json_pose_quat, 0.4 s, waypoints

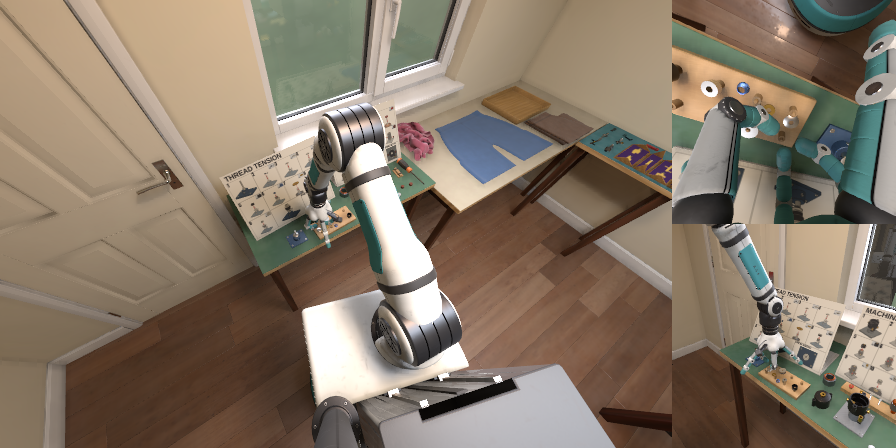R 572 98 47, 0 0 -100, 23 97 0, 27, tips 0 -21 133, 112 -37 129, 13 18 133, -13 18 133, -112 -37 130. Camera 11 170 906, 53 -14 -84, -24 -97 0
{"arm": {"position": [0.572, 0.098, 0.047], "rotation": [0.001, -0.118, -0.993, 0.001], "gripper": 0.027, "thumb": [0.000, -0.021, 0.133], "index": [0.112, -0.037, 0.129], "middle": [0.013, 0.018, 0.133], "ring": [-0.013, 0.018, 0.133], "little": [-0.112, -0.037, 0.130]}}

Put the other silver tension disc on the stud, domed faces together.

{"arm": {"position": [0.566, 0.105, 0.033], "rotation": [0.001, -0.119, -0.993, 0.001], "gripper": 0.022, "thumb": [0.000, -0.019, 0.132], "index": [0.112, -0.036, 0.130], "middle": [0.012, 0.016, 0.132], "ring": [-0.012, 0.016, 0.132], "little": [-0.112, -0.037, 0.129]}}
